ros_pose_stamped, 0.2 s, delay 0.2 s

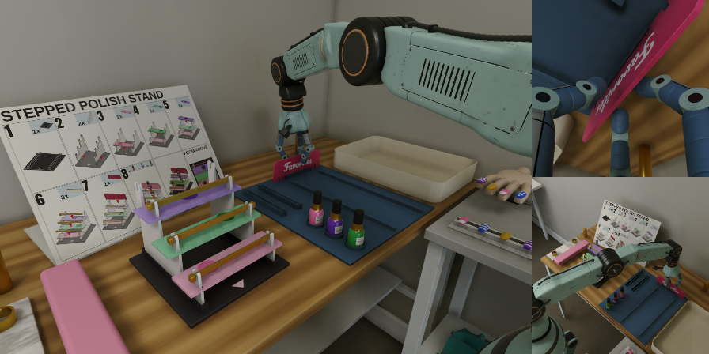R 668 -192 60, 2 -18 -98, 99 13 0, 30, tips 0 -23 147, 20 12 146, -20 11 147. Base. Camera -47 385 393, 77 -50 -40, -54 -84 1
pose: {position: {x: 0.6676, y: -0.1922, z: 0.0604}, orientation: {x: 0.655, y: 0.750, z: -0.062, w: 0.067}}
gripper: {position: 0.0300}
thumb: {thumb_x: 0.0000, thumb_y: -0.0229, thumb_z: 0.1468}
index: {index_x: 0.0199, index_y: 0.0118, index_z: 0.1465}
middle: {middle_x: -0.0199, middle_y: 0.0113, middle_z: 0.1469}
base: {forward: 0.0000, left: 0.0000, turn_left: 0.000}

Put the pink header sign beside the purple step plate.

pose: {position: {x: 0.6677, y: -0.1922, z: 0.0606}, orientation: {x: 0.655, y: 0.750, z: -0.062, w: 0.068}}
gripper: {position: 0.0189}
thumb: {thumb_x: 0.0000, thumb_y: -0.0179, thumb_z: 0.1468}
index: {index_x: 0.0159, index_y: 0.0088, index_z: 0.1465}
middle: {middle_x: -0.0149, middle_y: 0.0083, middle_z: 0.1469}
